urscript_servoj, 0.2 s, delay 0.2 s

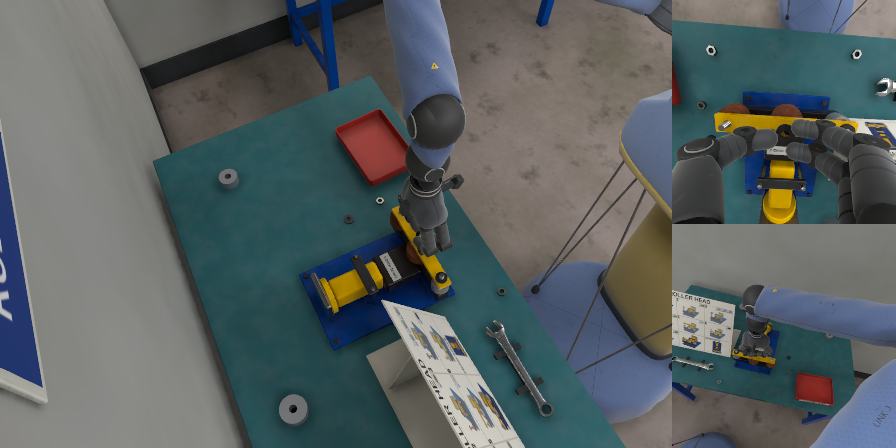R joints 110 38 -116 124 -70 5 80, 619 -159 138, 0 1 -100, -7 100 1, 12, tips 0 -19 159, 15 18 160, -15 14 160. Torso joints 750. Base. Camera 909 352 1182, -11 -50 -86, -93 35 -8
servoj([1.9134, 0.6569, -2.0167, 2.1724, -1.2255, 0.0892, 1.3991])
rq_move(235)
set_thumb([0.000, -0.019, 0.159])
set_index([0.015, 0.018, 0.160])
set_middle([-0.015, 0.014, 0.160])
set_torso([0.750])
set_base([0.000, 0.000, 0.0000])

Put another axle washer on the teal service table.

servoj([1.9490, 0.7109, -2.0428, 2.2734, -1.2235, 0.0764, 0.9876])
rq_move(255)
set_thumb([0.000, -0.015, 0.157])
set_index([0.015, 0.013, 0.159])
set_middle([-0.015, 0.012, 0.159])
set_torso([0.751])
set_base([0.000, 0.000, 0.0002])
